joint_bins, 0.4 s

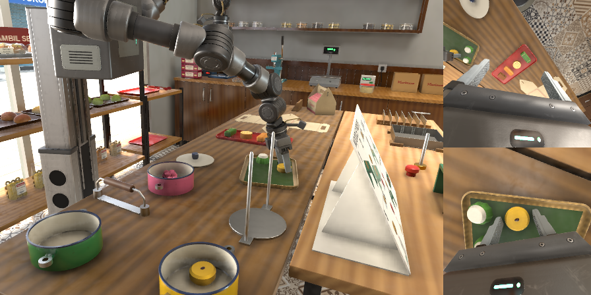R joints 80 -3 -126 45 -44 5 -43, 687 -73 28, 29 6 -96, 21 -98 0, 63. L joints 140 34 -128 126 -62 29 -170, 430 260 375, 0 -1 -100, -26 97 0, 110. Torso joints 859. Camera 505 -1145 436, -4 95 -31, 100 5 3

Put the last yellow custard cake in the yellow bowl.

127 127 127 125 129 129 127 146 128 128 128 127 128 128 128 255 128
